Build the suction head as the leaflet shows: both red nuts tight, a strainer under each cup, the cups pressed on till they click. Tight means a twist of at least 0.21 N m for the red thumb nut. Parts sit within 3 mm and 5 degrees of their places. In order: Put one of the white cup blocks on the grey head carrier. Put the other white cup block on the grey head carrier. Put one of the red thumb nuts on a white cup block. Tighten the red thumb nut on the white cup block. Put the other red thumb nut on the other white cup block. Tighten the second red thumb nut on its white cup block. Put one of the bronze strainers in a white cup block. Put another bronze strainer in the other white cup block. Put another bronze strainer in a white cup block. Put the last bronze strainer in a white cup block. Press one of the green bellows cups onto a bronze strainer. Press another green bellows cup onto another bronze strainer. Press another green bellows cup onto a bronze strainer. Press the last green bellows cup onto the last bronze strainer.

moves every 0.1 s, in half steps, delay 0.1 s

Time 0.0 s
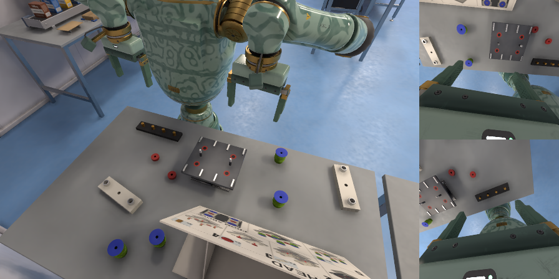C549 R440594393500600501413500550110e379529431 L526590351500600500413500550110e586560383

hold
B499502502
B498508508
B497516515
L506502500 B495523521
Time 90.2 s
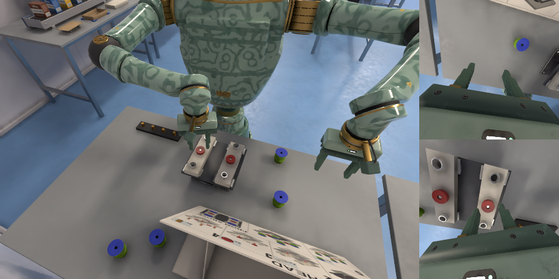C549 R488635359500600500400500493041e426572394 L579623326500600500407500536062e628556378

R446494559500486500500
R436508569500482500500
R431520574502478501500
R433530575501478503494
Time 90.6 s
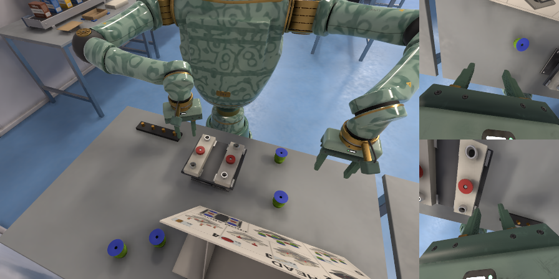C549 R476634372500600499402500482038e413570401 L579623326500600500407500536062e628556378

R434536573501478503500e435532567
R435536571502476501500
R436538569502476501500
R438538566502480501500
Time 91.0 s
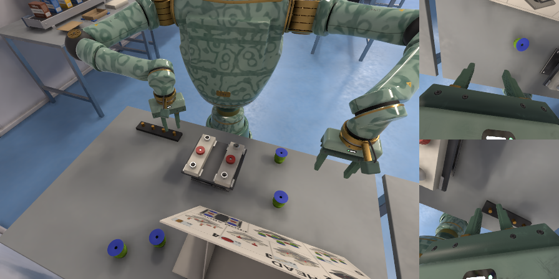C549 R461642387500600499406500465032e398576416 L579623326500600500407500536062e628556379

R441538563502484501500
R453536551502490501500
R470534533
R484526516
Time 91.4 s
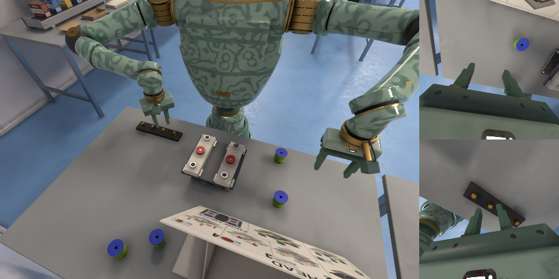C549 R451649399500600500410500456032e388581433 L579623327500600500407500536062e628556379

R496516503
R499510497
R501506498
R501502498
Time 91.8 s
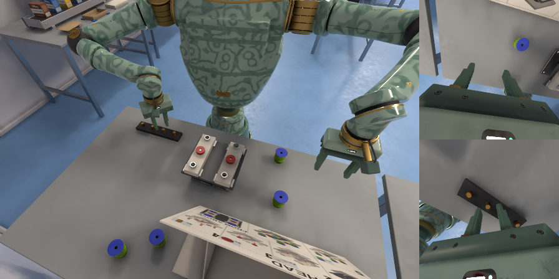C549 R449654400500600500410500455032e388583435 L579623326500600500407500536062e628556379

hold
hold
hold
R501506503498500499500
R503514504498500499491
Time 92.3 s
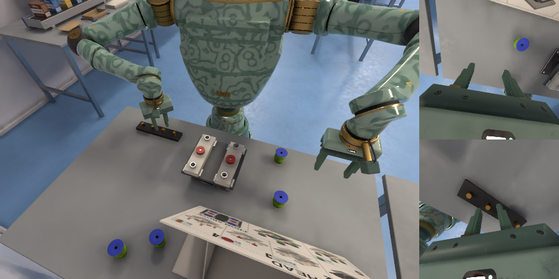C549 R449654400500600500410500456032e388583435 L579623326500600500407500536062e628556378

R503520502
R503520502500500500497
R502516501
R500510500
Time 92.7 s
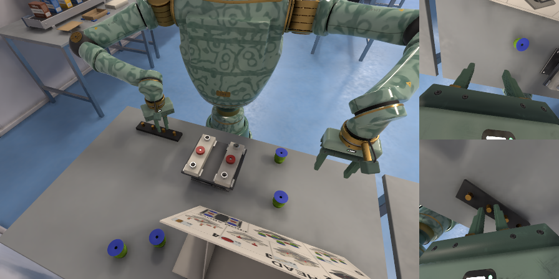C549 R449658400500600500410500456021e389585435 L579623326500600500407500536062e628556378

R500504500
hold
hold
R500498500500500500478
hold
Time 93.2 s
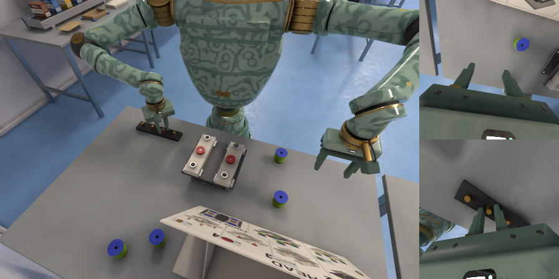C549 R449659400500600500410500456021e389586435 L579623326500600500407500536062e628556378

hold
hold
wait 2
R501478503
R502456501
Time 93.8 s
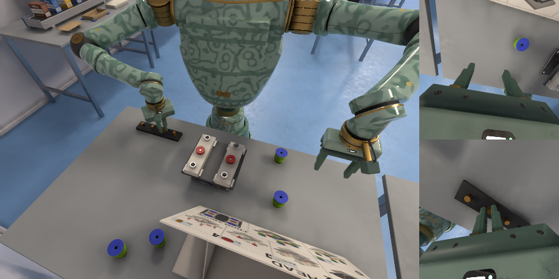C549 R449659400500600500410500456010e389586435 L579623326500600500407500536062e628556378

R515450494
R531452485
R550450473
R566448464
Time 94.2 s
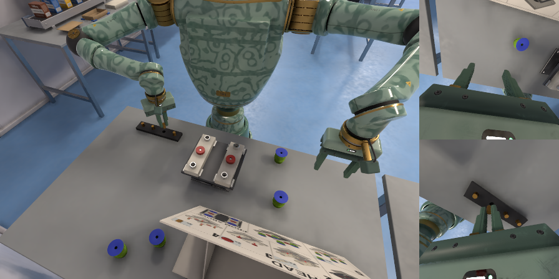C549 R452651399500600499410500456010e389581431 L579623327500600500407500536062e628556378

R575448460
R578448459
R579450457
R580454456
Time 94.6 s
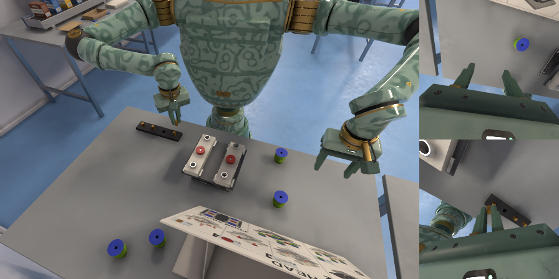C549 R468638390499600500410499456010e401575413 L579623326500600500407500536062e628556378

R582462457
R583468455
R586476454e581490449
R587484452e585498456
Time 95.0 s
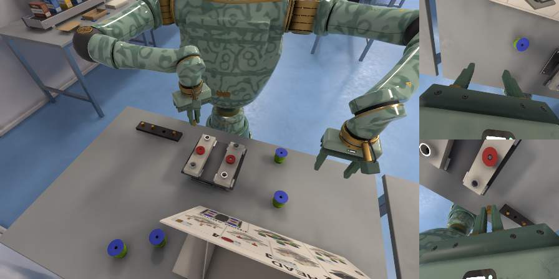C549 R487629380499600500410499456010e417568398 L579623326500600500407500536062e628556378

R587494452e588502462
R588498451e589504468
R584500453e587508476
R575502457
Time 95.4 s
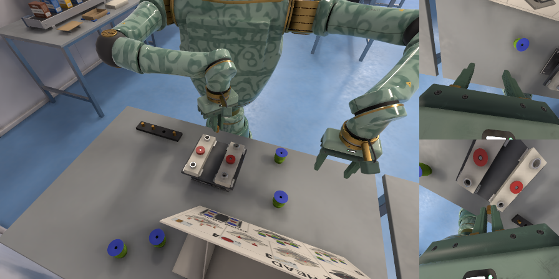C549 R506627369499600501410500456010e438567389 L579623326500600500407500536062e628556378

R556508470
R537514479
R516516488
R502514497
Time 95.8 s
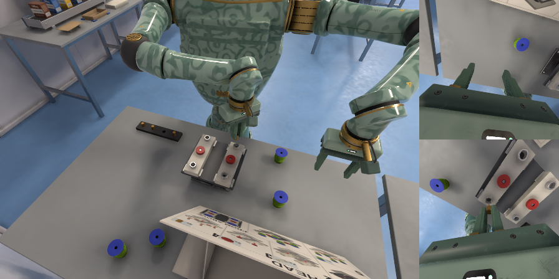C549 R520629362499600500410499456010e452569387 L579623326500600500407500536062e628556378

R497510501
R499508502
R499506502
hold
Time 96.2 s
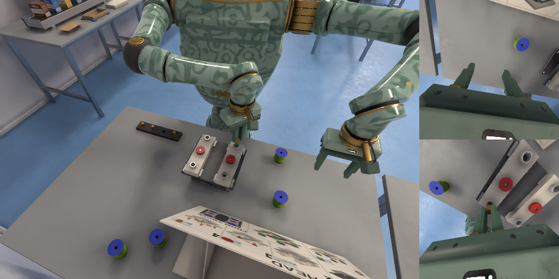C549 R520632362500600499410500456010e452571387 L579623326500600500407500536062e628556378

hold
R500500500
hold
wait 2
R499502502
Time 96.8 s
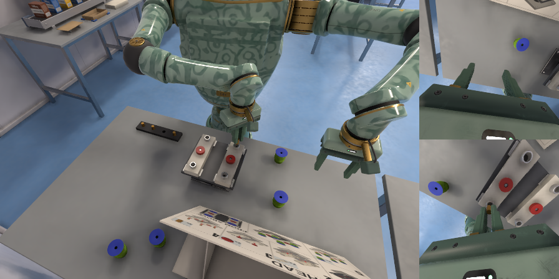C549 R520632361500600500410500456010e452572387 L579623326500600500407500536062e628556379

R498506499
R498510499
R500510500
R499510502
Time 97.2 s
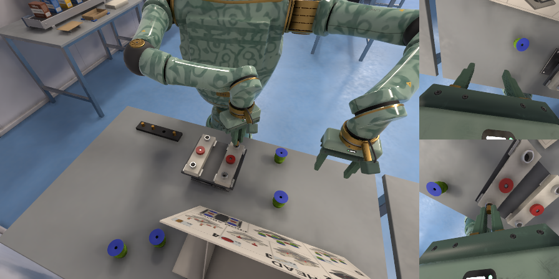C549 R520634361500600500410500456010e452573387 L579623326500600500407500536062e628556379

R499510502
R499510502
R500510500
R500510500
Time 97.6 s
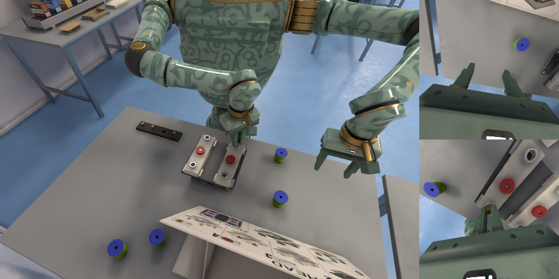C549 R520636361500600500410500456010e452574387 L579623326500600500407500536062e628556378

R499510502
R499506502
R500502500
hold
hold
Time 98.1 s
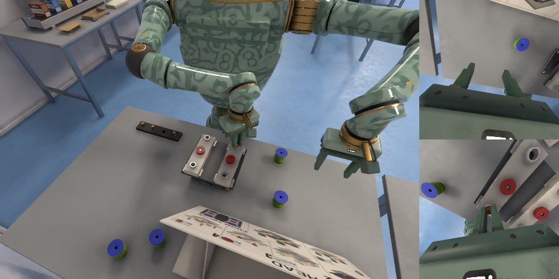C549 R520638361500600500410500456010e452575387 L579623326500600500407500536062e628556378

R500500500
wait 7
R500500500500500500513
hold
hold
hold
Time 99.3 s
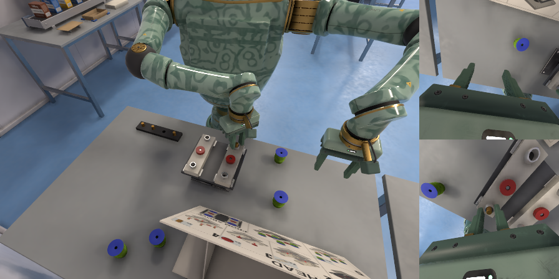C549 R520638361500600500410500456023e453575387 L579623326500600500407500536062e628556378

R501496503
R501482503
R498468503
R483466509
R466472520500500500503
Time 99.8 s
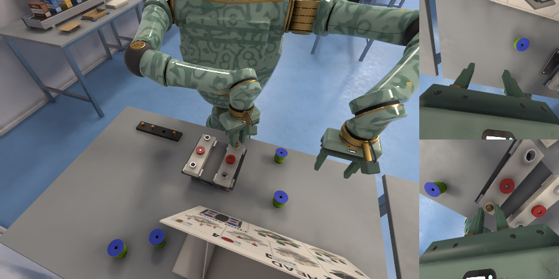C549 R520634361500600500410500456023e452573387 L579623326500600500407500536062e628556378

R445484533
R424492545
R415500549
R413506552502500501503e412504531
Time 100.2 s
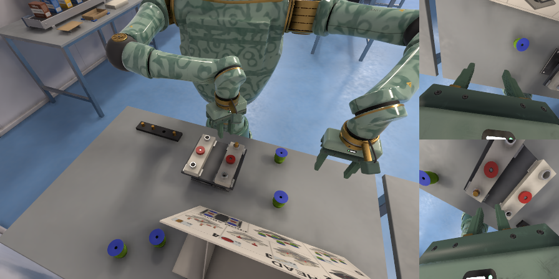C549 R508630368500600499410500456026e439569389 L579623326500600500407500536062e628556379

R413512552e415512537
R414520550
R417530550
R418538548
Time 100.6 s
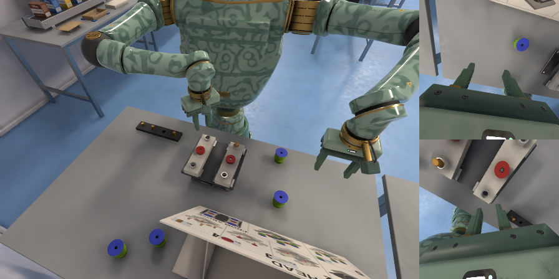C549 R489633379500600499410500456029e419571397 L579623326500600500407500536062e628556379

R421544547
R424546545502500501503
R430548543
R437548538
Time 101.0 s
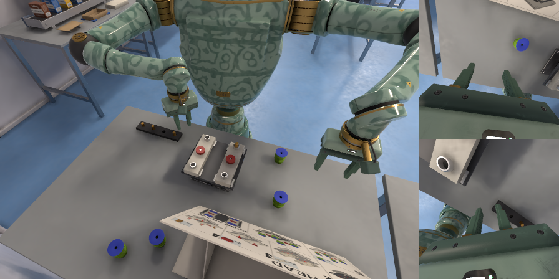C549 R471642389500600500410500456032e403577411 L579623326500600500407500536062e628556379

R452542528
R471534516
R488524505
R498514499499500502500
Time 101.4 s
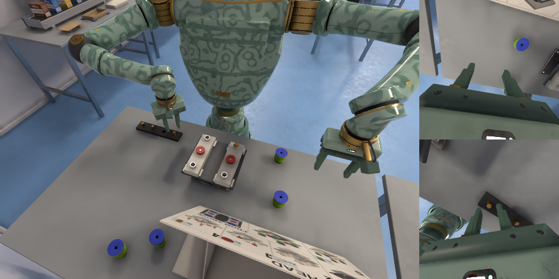C549 R461651395500600500410500455032e395582422 L579623327500600500407500536062e628556379

R502506497
R501502498
R500502500
hold
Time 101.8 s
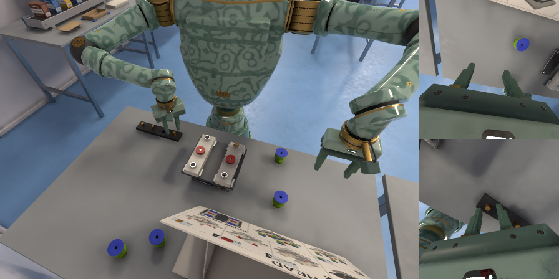C549 R461654395499600500410499455032e395584422 L579623326500600500407500536062e628556378

hold
R502504505
R502512508501500498492
R502520508
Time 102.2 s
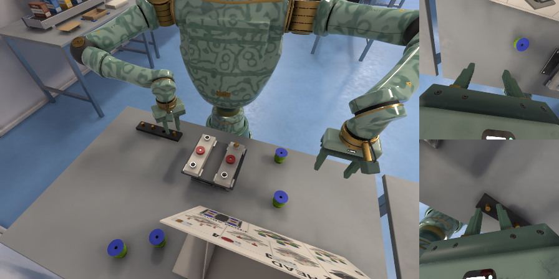C549 R461654395499600500410499455032e395584422 L579623326500600500407500536062e628556379

R500522504500500500497
R501516503
R501510503
hold
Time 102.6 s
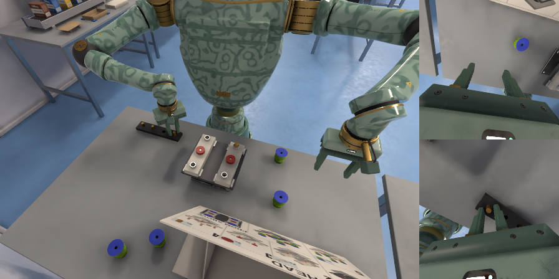C549 R461659396500600500410500455021e396587423 L579623326500600500407500536062e628556379

hold
R500500500500500500479
hold
hold
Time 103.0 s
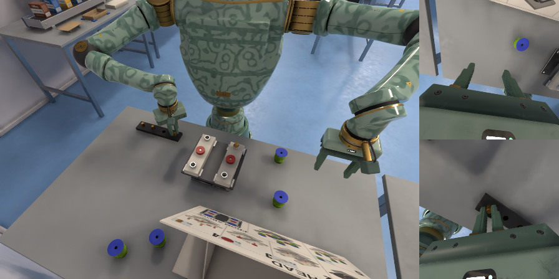C549 R461659396500600500410500455010e396587423 L579623326500600500407500536062e628556378

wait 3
R500478500
R500456500
R506446497
R519446487
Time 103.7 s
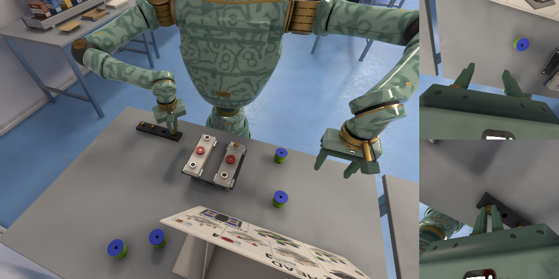C549 R461655396500600500410500455010e395584422 L579623326500600500407500536062e628556378

R539448471500500500500
R558450459e546476439
R567452451e556476433
R571454448e562472434
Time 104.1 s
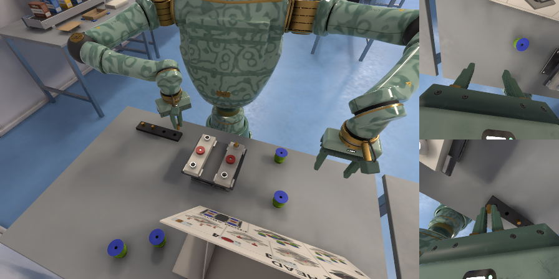C549 R469643390500600500410500455010e401578413 L579623326500600500407500536062e628556378

R571456448e567472439
R571458448
R569462451
R561466456
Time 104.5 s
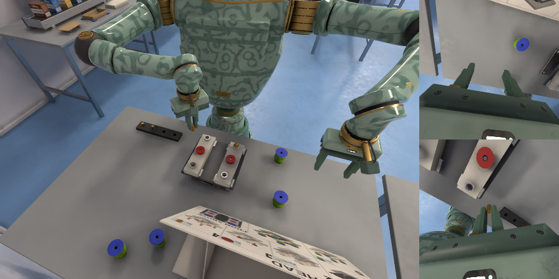C549 R485634378500600500410500456010e416571399 L579623326500600500407500536062e628556378

R546480466
R532494476
R514504487
R502510497
